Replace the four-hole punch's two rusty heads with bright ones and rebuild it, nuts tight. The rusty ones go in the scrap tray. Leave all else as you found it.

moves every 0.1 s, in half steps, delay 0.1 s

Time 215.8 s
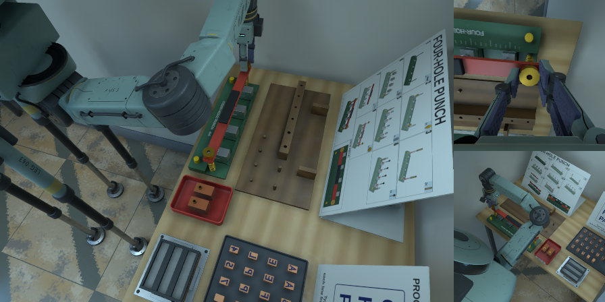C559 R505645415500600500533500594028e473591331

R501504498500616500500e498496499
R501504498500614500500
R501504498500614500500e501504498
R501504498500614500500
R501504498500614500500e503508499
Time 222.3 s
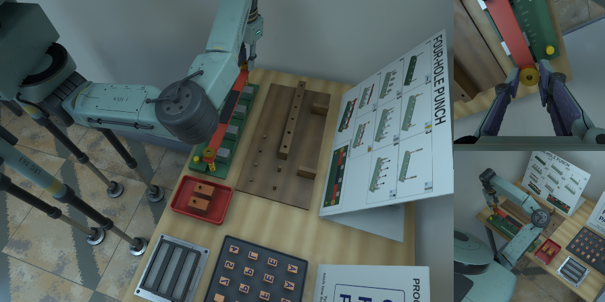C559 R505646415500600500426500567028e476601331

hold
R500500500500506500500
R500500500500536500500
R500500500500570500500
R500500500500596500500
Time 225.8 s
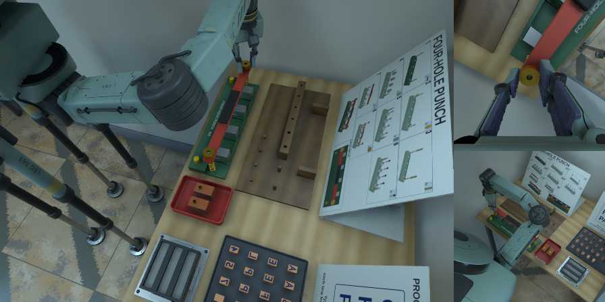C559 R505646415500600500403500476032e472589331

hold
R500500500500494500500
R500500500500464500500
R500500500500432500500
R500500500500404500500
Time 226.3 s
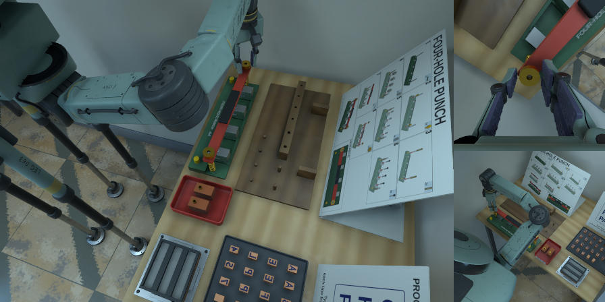C559 R505646415500600500409500459036e472589331

R500500500500390500500e511534498
R500500500500388500500
R499500502500384500500
R500500500500384500500
R500500500500384500500
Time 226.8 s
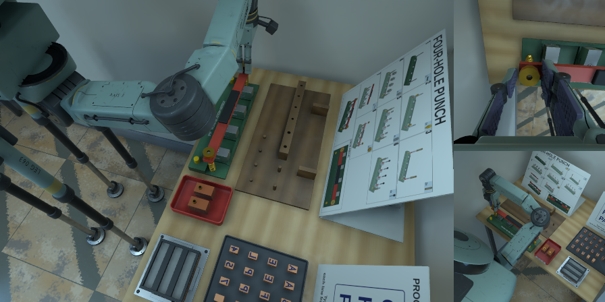C559 R505646415500600500496500400036e475598331

R501502498500386500500
R500502500500382500500e500500500
R500500500501382498500
R500498500501386498500
R500500500500384500500e499496502
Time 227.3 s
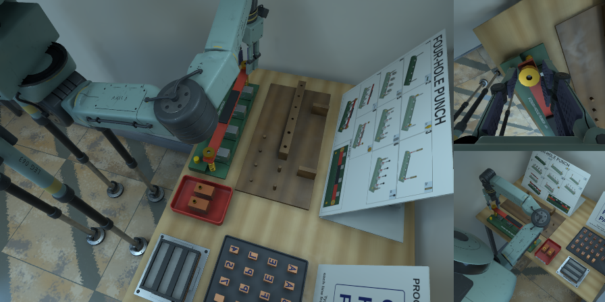C559 R505646415500600501585500447036e476601330

R500500500498384499500e497488501
R500500500498384499500
R500500500500384500500e503508502
R500502500500382500500e497492498
R500500500500382500500
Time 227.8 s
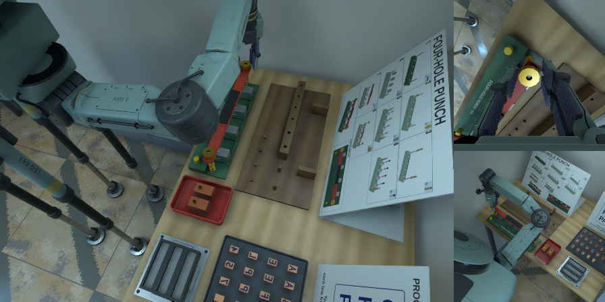C559 R505646415500600500592500539036e476601331

R500498500500384500500
R500500500500384500500e498494499
R500500500498386499500
R500500500498382499500
R500500500500384500500e502504501
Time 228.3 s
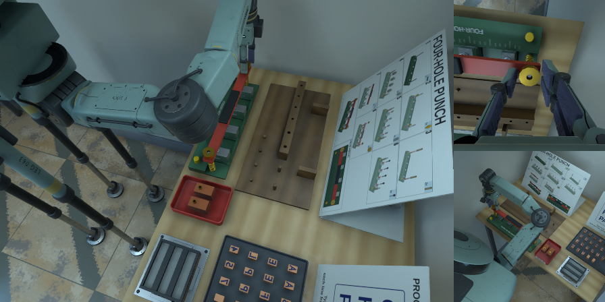C559 R505646415500600500512500599037e476600331

R501502498500386500500e495486497
R500500500500394500500
R500500500500414500500
R500500500500448500500
R500500500500480500500
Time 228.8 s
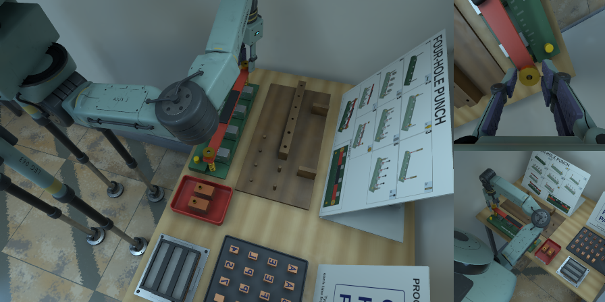C559 R505646415500600500429500570036e476601331

hold
hold
R500500500500502500472
hold
hold
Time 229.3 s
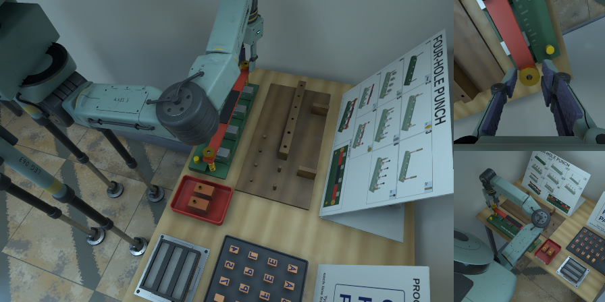C559 R505646415500600500426500568036e476602331

hold
hold
hold
hold
hold
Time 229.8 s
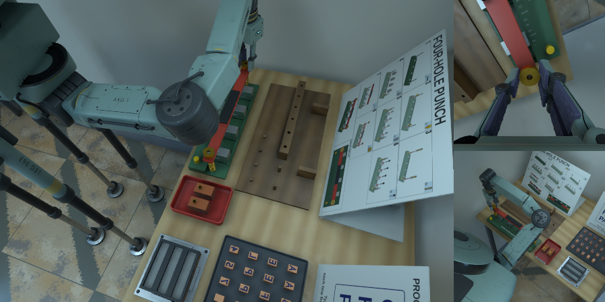C559 R505646415500600500426500568027e476602331

R500500500500506500500
R500500500500534500500
R500500500500568500500
R500500500500596500500
R500500500500610500500
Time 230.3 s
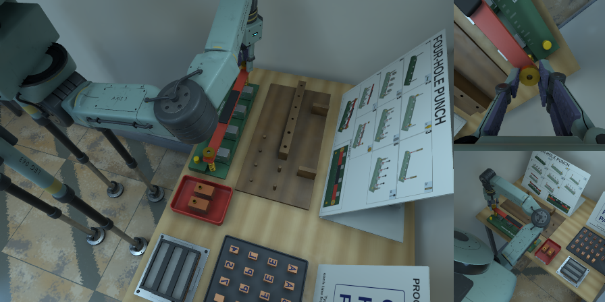C559 R505646415500600500453500588027e476600330

R500500500500614500500
R500500500500616500500
R499500502500616500500
R499500502500616500500
R500500500500616500500
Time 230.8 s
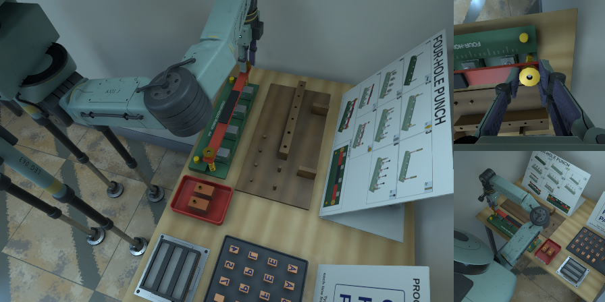C559 R505646415500600500553500585027e473593330

R500500500500616500500e496488502
R502500501500618500500
R502500501502616501500e498496499
R502500501500614500500e503506499
R502500501500616500500
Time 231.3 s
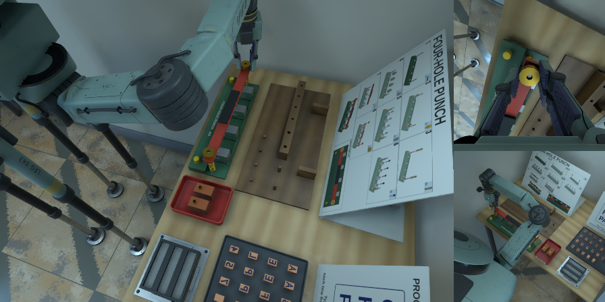C559 R505646415500600500599500485027e472589331

R502500501500616500500e503508499
R502500501501618498500
R502500501501614498500e501504498
R502500501500616500500e503506499
R502500501500618500500
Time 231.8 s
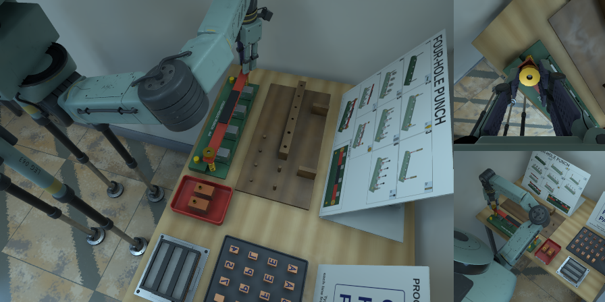C559 R505646415500600500545500411027e472589331

R502500501501616498500e500500500
R500500500501616498500e501506498
R500500500500616500500e498498499
R500500500500616500500e500500500
R500500500500614500500
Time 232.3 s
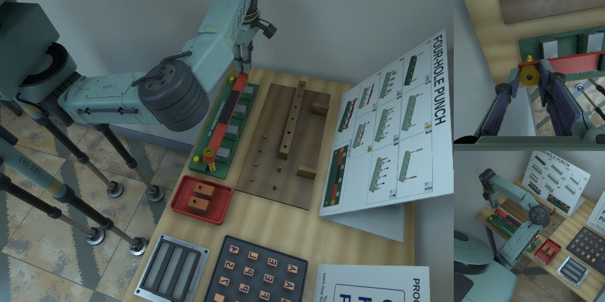C559 R505646415500600500444500417027e472589331

R500500500500602500500
R500500500500590500500
R500500500500554500500e496490500
hold
hold
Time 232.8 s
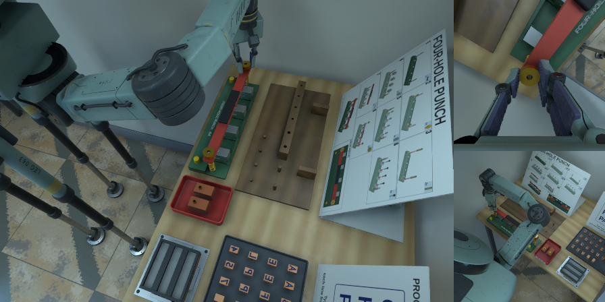C559 R505646415500600500403500476027e471586331

hold
R500500500500500500510
hold
hold
hold
R500500500500482500500
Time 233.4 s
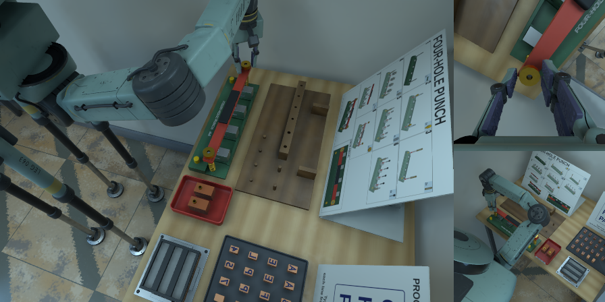C559 R505646415500600500403500476037e471586331

R500500500500448500500
R500500500500416500500
R500500500500396500500
R500500500500390500500
R500500500500384500500
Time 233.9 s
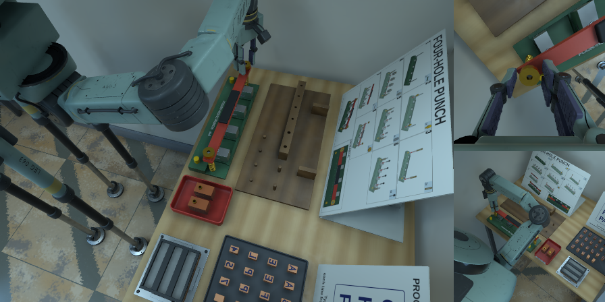C559 R505646415500600500429500429037e473590331

R500500500500382500500
R500502500500384500500
R500502500500386500500e511534502
R500500500500386500500
R500500500500384500500
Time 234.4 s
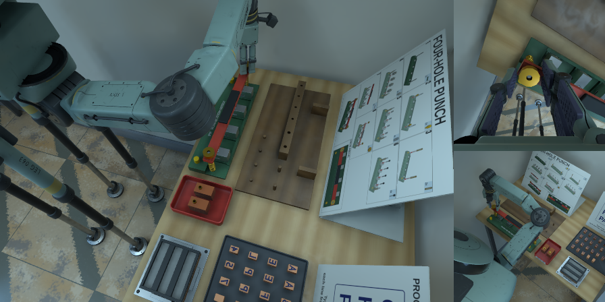C559 R505646415500600500537500407037e476600331

R500500500500384500500e500500500
R500500500500384500500e498494499
R500500500500386500500
R500500500500386500500e503512499
R500500500500386500500e497490498
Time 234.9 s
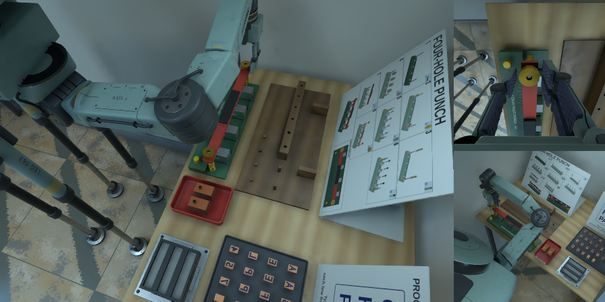C559 R505646415500600500597500477037e476601331

R500500500500384500500
R500500500500386500500
R500500500500386500500e498496499
R500500500500384500500e497490498
R500498500500386500500
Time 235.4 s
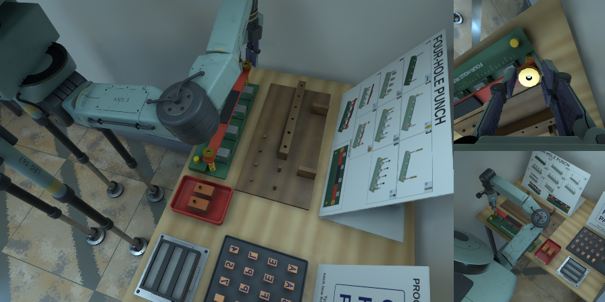C559 R505646415500600500568500574037e476601331

R500500500500386500500e502506501
R500502500500384500500e497490498
R500500500500382500500
R500498500500392500500
R500500500500404500500
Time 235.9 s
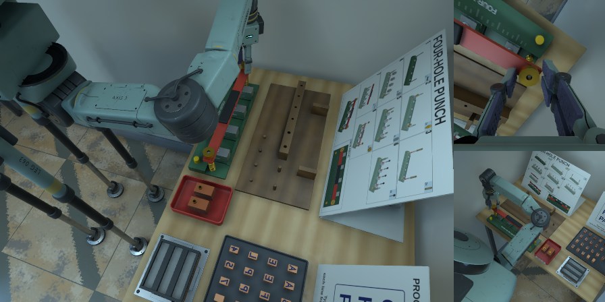C559 R505646415500600500459500591037e476602331

R500502500501430498500
R500500500500464500500
hold
hold
hold
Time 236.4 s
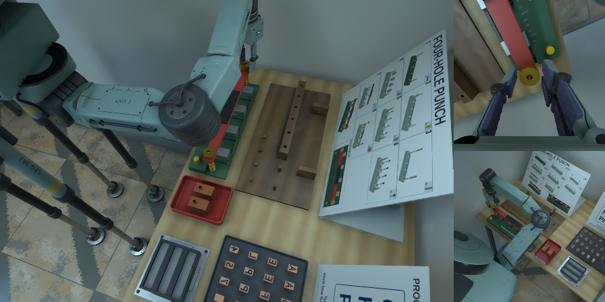C559 R505646415500600500426500567037e477603331

R500500500500502500471
hold
hold
hold
hold
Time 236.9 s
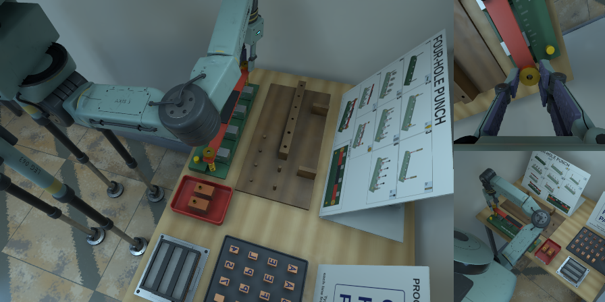C559 R505646415500600500427500568028e477603331

hold
hold
hold
R500500500500518500500
R500500500501552498500
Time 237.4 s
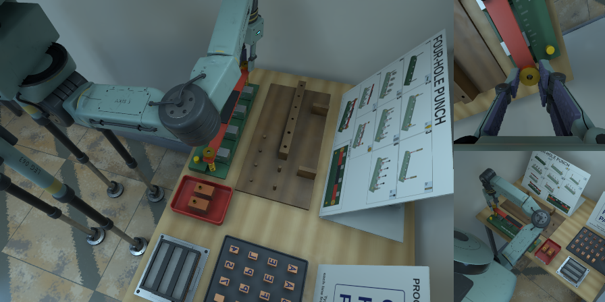C559 R505646415500600500427500569027e477603331

R500500500501582498500
R500500500500604500500
R500500500500612500500
R500500500500616500500
R499500502500618500500
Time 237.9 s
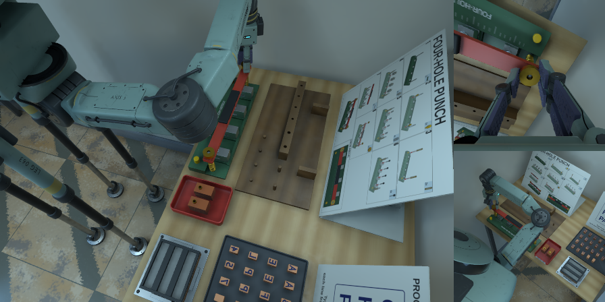C559 R505646415500600500503500600027e475599330

R499500502500616500500
R499500502500616500500
R502500501500616500500
R502500501500614500500
R502500501500618500500e496488502
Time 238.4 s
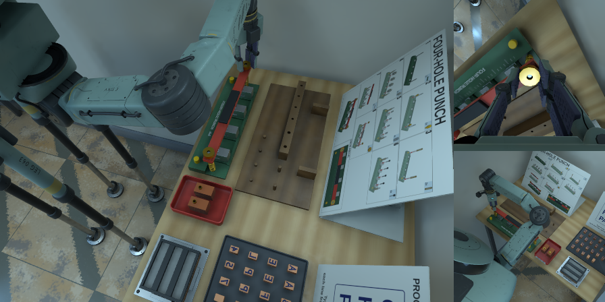C559 R505646415500600500589500546027e473592330

R502500501500614500500
R502500501500616500500e498496499
R502500501501616498500e503506499
R502500501501614498500
R502500501501616498500e502504501
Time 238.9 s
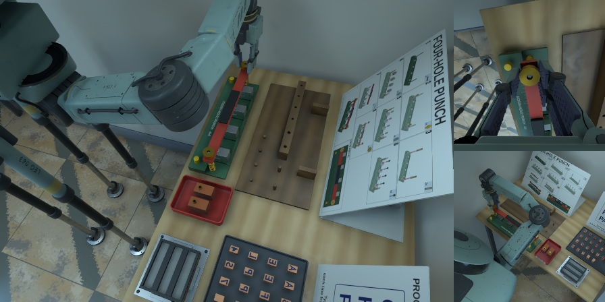C559 R505646415500600500578500438027e472589331

R502500501501618498500e501504498
R502500501501618498500e501506498
R502498501501618498500e499502497
R503498499500616500500
R501498498500616500500e501502498
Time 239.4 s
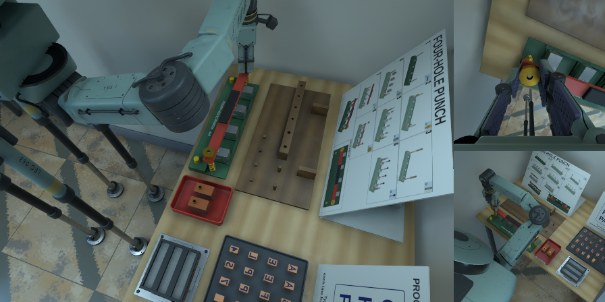C559 R505646415500600500494500400027e472590331

R501498498501616498500e501504498
R500498500501616498500e498498499
R500498500500610500500e500502500
R500498500500598500500
R500498500500570500500
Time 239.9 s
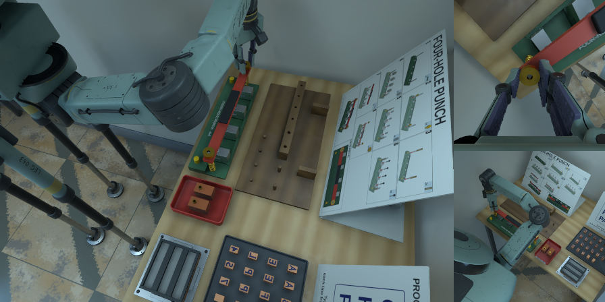C559 R505646415500600500407500462027e472589331

R500498500500532500500
R500498500500510500500
hold
hold
R500498500500500500510
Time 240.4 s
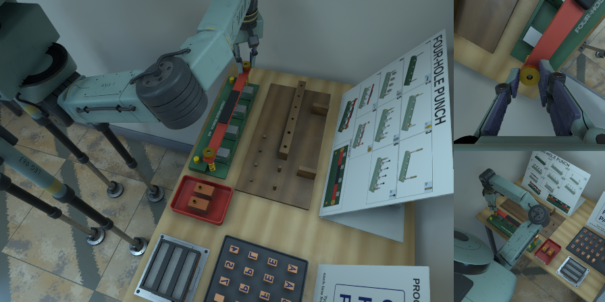C559 R505646415500600500403500476027e472588331

hold
hold
hold
hold
hold
R500500500500480500500
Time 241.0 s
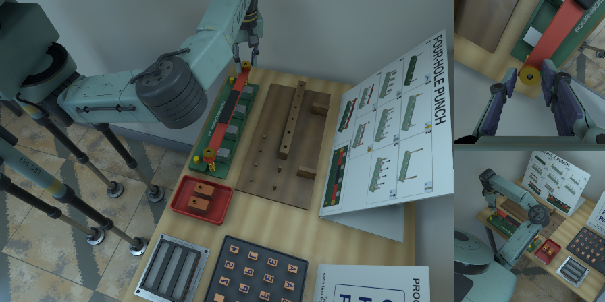C559 R505646415500600500403500476037e472588331

R500500500500446500500e508522495
R500500500500416500500
R500502500500398500500
R500502500500388500500
R500500500500386500500
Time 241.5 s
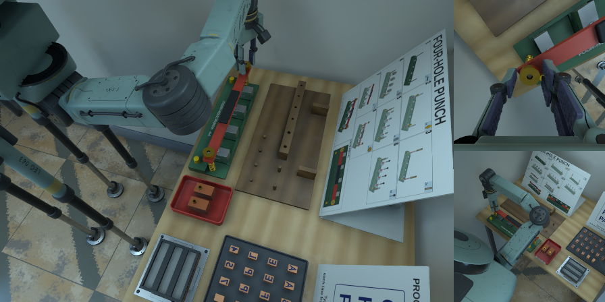C559 R505646415500600500437500422037e474594330

R500500500500386500500
R500500500498384499500
R500500500500386500500e507528500
R500500500500384500500e504518500
R500502500500382500500e498498499
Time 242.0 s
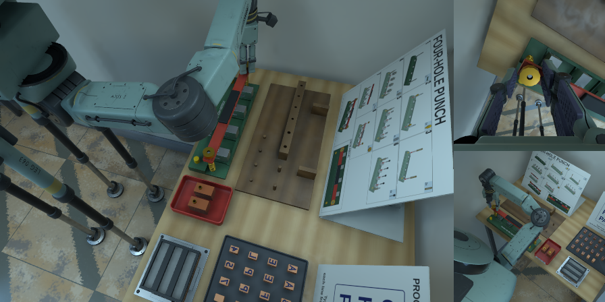C559 R505646415500600500526500404037e476599331

R500500500500384500500
R500498500500384500500
R500500500500384500500e500498500
R500500500498386499500e497488498
R498500499498382499500
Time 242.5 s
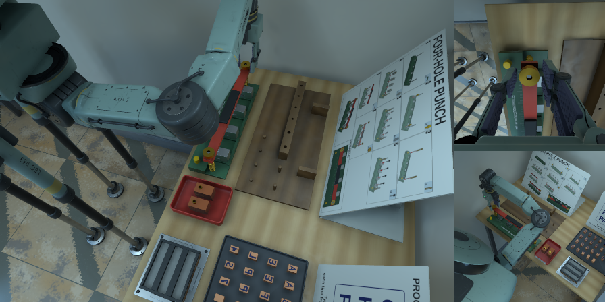C559 R505646415500600500597500476037e476601331

R500500500500382500500e502504501
R501500498500384500500e497490498
R501500498500384500500
R500500500500382500500
R502502501499384502500e499494502
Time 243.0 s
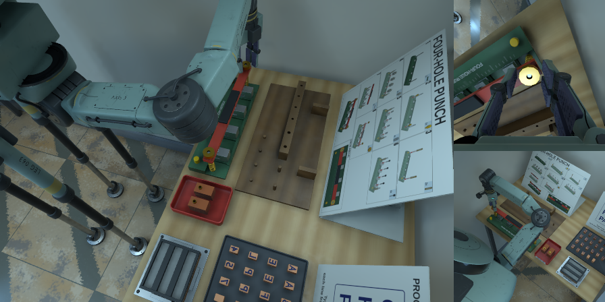C559 R505646415501600500568500573037e476600330

R500500500498384499500
R498498499498382499500
R500500500500384500500e503510502
R502500501500394500500e497488501
R500500500500402500500
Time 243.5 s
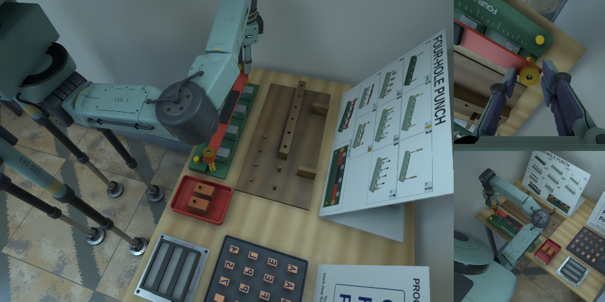C559 R505646415500600500469500595037e476601331

R498500499500428500500
R500502500500466500500
hold
hold
hold
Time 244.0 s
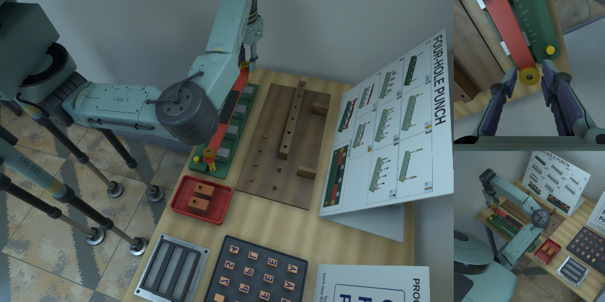C559 R505646415500600500426500567037e476601331

R500500500500500500471
hold
hold
hold
hold
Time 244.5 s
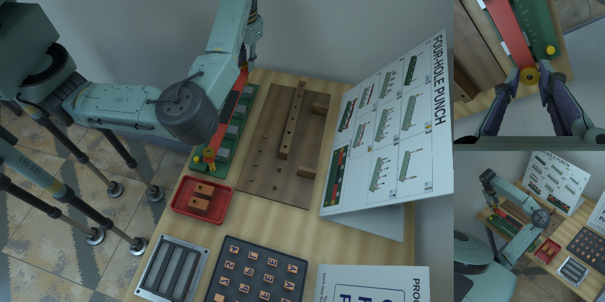C559 R505646415500600500426500567028e476601331

hold
hold
hold
R500500500500520500500
R500500500500554500500
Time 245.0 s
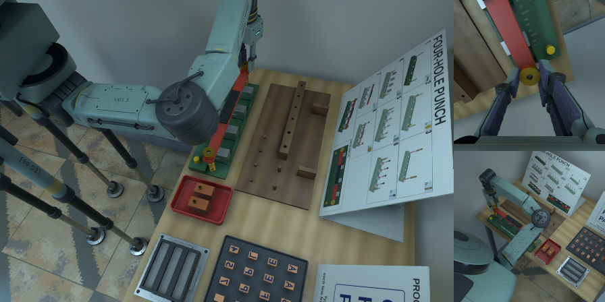C559 R505646415501600500427500568027e476601331

R500500500500584500500
R500500500500604500500
R499500502500614500500
R499500502500616500500e490466501
R499500502500614500500
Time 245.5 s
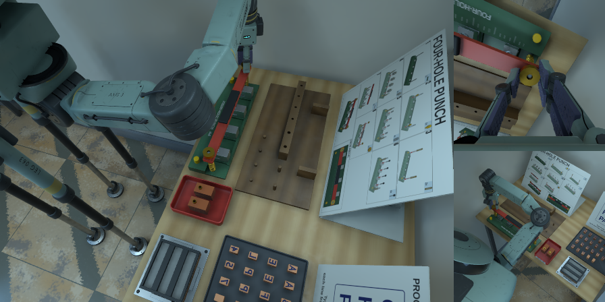C559 R505646415500600500504500600027e475596330

R500498500500614500500
R500498500500614500500
R502498501501614498500e497492501
R502498501501616498500
R502498501501616498500e500498500
